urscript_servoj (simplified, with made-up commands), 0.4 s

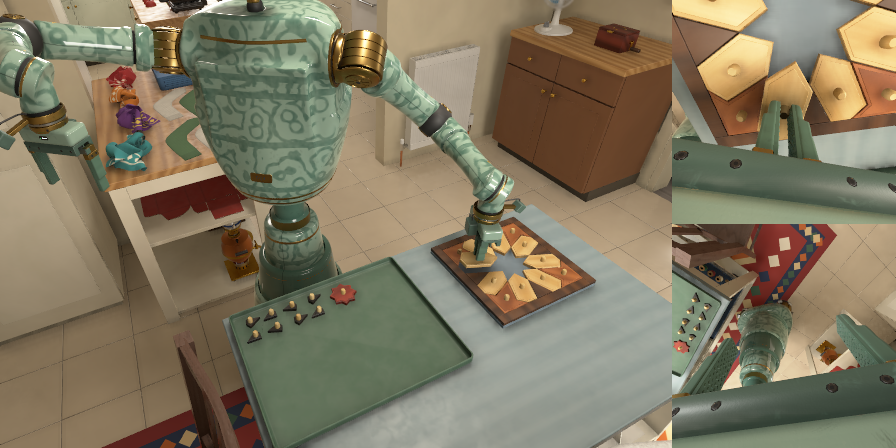R joints 117 50 -106 105 -109 108 -161, 424 -249 1200, 1 0 -100, 0 -100 0, 110. L joints -40 28 45 105 79 -105 -68, 98 564 865, -1 1 -100, 95 30 0, 10. Torso joints 437. Base. Camera 998 463 1670, -74 -23 -63, -26 96 -5
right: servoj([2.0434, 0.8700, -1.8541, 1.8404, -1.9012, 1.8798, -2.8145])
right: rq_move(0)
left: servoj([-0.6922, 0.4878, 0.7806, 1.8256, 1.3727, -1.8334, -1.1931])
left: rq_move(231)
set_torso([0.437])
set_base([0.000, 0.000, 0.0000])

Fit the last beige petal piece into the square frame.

left: servoj([-0.6633, 0.4776, 0.7556, 1.7779, 1.3284, -1.7934, -1.2333])
left: rq_move(255)
set_base([0.000, 0.000, 0.0002])
